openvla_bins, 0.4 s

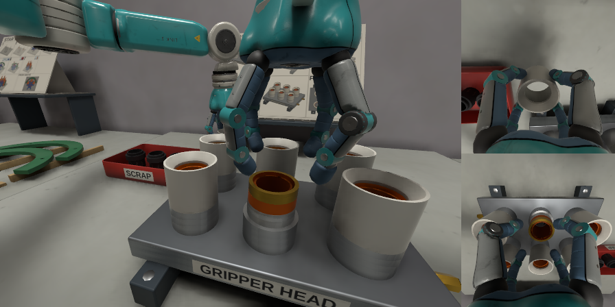R 50 -1 172, -1 93 36, -49 -31 81, 65, tips 0 -39 123, 40 0 123, 0 39 123, -39 0 122. L -5 -41 475, 6 91 42, 87 -25 42, 52, tips 0 32 122, 32 0 122, 0 -34 123, -33 0 123. Base. Head 34 21. Camera 218, 0 -94 -35

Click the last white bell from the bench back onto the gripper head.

188 107 132 128 128 128 133 128 128 128 128 128 128 128 128 128 128 128 128 134 89 68 128 128 128 76 128 128 128 128 128 128 128 128 128 128 128 128 128 128 128 128 128
